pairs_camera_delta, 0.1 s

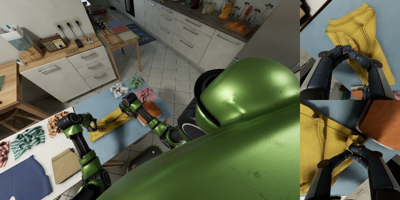R -175 125 840, 9 65 76, 92 23 -31, 0, tips 0 -5 141, 12 7 144, -12 7 145. L -408 205 747, 10 65 76, 0 -76 65, 0, tips 0 4 141, 12 -5 144, -12 -7 145. Base. Camera 1637, 0 -53 -85

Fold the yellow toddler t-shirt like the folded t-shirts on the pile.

R: position x=-3 y=-3 z=+7 rotation rx=-1.5 ry=+0.9 rz=-0.6 thumb thumb_x=+0 thumb_y=+15 thumb_z=-8 index index_x=+0 index_y=-13 index_z=-7 middle middle_x=+0 middle_y=-13 middle_z=-6 | L: position x=-11 y=-7 z=+20 rotation rx=-2.1 ry=+0.4 rz=-1.4 thumb thumb_x=+0 thumb_y=-13 thumb_z=-7 index index_x=+0 index_y=+12 index_z=-6 middle middle_x=+0 middle_y=+15 middle_z=-7 | base forward=+0 left=+0 turn_left=+0.0
